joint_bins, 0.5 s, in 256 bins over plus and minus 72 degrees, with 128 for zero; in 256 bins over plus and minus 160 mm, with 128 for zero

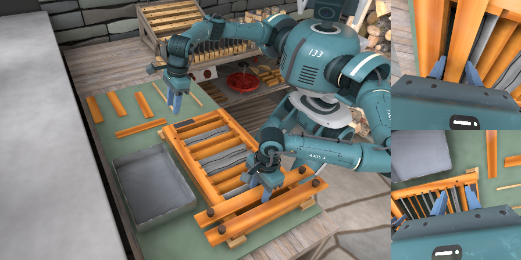R joints 104 8 -92 52 -86 91 -136, 612 -57 1005, 17 0 -99, 0 -100 0, 42. L joints 81 54 -80 94 85 -93 40, 490 294 868, 0 0 -100, 0 -100 0, 47. Torso joints 317. Base. Camera 888 642 1544, -35 -67 -66, -89 46 0

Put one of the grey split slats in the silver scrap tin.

128 128 128 128 128 128 128 98 135 127 133 128 133 118 128 109 128 128 128 128
